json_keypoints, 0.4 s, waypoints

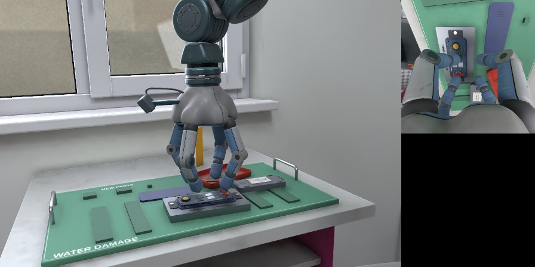R 429 218 57, -1 0 -100, 82 -57 -1, 50, tips 0 -34 157, 34 0 157, 0 35 157, -36 0 160. Camera -116 274 246, 98 -9 -20, -10 -99 -3
{"arm": {"points": [430.1, 217.8, 177.2, 400.6, 237.5, 57.4, 457.9, 198.0, 57.0], "thumb": [0.0, -34.0, 157.3], "index": [34.0, 0.0, 157.4], "middle": [0.0, 34.5, 157.3], "ring": [-35.7, 0.0, 159.6]}}

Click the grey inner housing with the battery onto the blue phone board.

{"arm": {"points": [429.6, 217.2, 185.4, 400.5, 237.7, 65.6, 457.8, 198.0, 65.2], "thumb": [0.0, -34.2, 157.3], "index": [33.7, 0.0, 157.4], "middle": [0.0, 35.0, 157.3], "ring": [-34.1, 0.0, 158.1]}}
